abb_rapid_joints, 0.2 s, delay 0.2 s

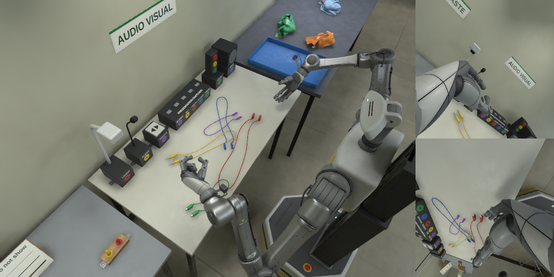R joints 53 93 -68 106 -37 46 -74, 562 -271 157, 30 95 -8, -3 -8 -100, 104, tips 9 -10 133, 25 112 135, 6 113 135, -11 113 131. L joints 2 50 40 134 71 -55 86, 520 447 341, 58 -81 -9, -81 -57 -13, 8, tips 17 -33 122, 18 -68 123, 7 -47 80, -11 -44 71. Torso joints 557. Base. Camera 109 852 1206, 40 -46 -79, -76 -65 0
T_ROB_R: MoveAbsJ [53.4,92.8,-67.9,105.8,-36.9,46.1,-74.4], vmax, fine, tool0;
T_ROB_R: g_MoveTo 103.7;
T_ROB_R: Set_thumb [8.8,-10.0,133.1];
T_ROB_R: Set_index [24.9,112.3,134.9];
T_ROB_R: Set_middle [6.5,112.8,135.3];
T_ROB_R: Set_ring [-11.3,113.2,131.3];
T_ROB_L: MoveAbsJ [1.9,49.8,40.4,134.5,71.0,-54.9,86.0], vmax, fine, tool0;
T_ROB_L: g_MoveTo 8.1;
T_ROB_L: Set_thumb [16.8,-33.0,122.0];
T_ROB_L: Set_index [18.2,-67.9,123.1];
T_ROB_L: Set_middle [6.8,-46.7,79.9];
T_ROB_L: Set_ring [-10.8,-43.8,70.9];
Set_torso [557.3];
Set_base [0.0,0.0,0.0];

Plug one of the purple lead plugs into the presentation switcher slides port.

T_ROB_R: MoveAbsJ [53.3,92.9,-67.9,105.8,-36.8,46.0,-74.5], vmax, fine, tool0;
T_ROB_R: Set_thumb [8.8,-9.9,133.1];
T_ROB_R: Set_index [24.9,112.2,134.9];
T_ROB_R: Set_middle [6.5,112.7,135.4];
T_ROB_R: Set_ring [-11.4,113.1,131.4];
T_ROB_L: MoveAbsJ [7.7,50.7,32.4,133.5,60.4,-48.5,62.7], vmax, fine, tool0;
T_ROB_L: g_MoveTo 7.9;
T_ROB_L: Set_thumb [16.2,-32.9,122.0];
T_ROB_L: Set_index [17.8,-68.0,123.1];
T_ROB_L: Set_middle [6.9,-46.9,79.2];
T_ROB_L: Set_ring [-10.2,-43.8,70.8];
